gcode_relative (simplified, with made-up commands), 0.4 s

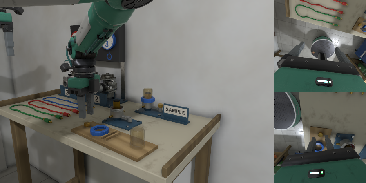R 617 -118 60, -1 0 -100, 98 18 -1, 32. L 512 156 253, -1 -1 -100, 0 -100 1, 110. Camera 139 -613 296, 82 51 -24, 53 -85 0

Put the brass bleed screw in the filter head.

T1 G91 G1 X0.2 Y-0.4 Z-10.8
T2 G91 G1 X-0.1 Y0.1 Z0.0
